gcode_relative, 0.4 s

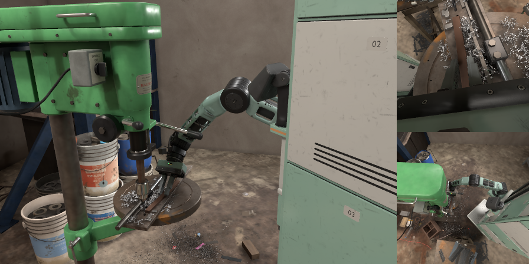R 581 382 35, -47 57 -67, 77 63 0, 17. Camera -431 758 627, 84 -44 -31, -47 -88 -2

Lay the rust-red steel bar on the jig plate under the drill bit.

G91 G1 X-3.1 Y3.5 Z-0.1 A0.0 B0.0 C0.0 S0.0
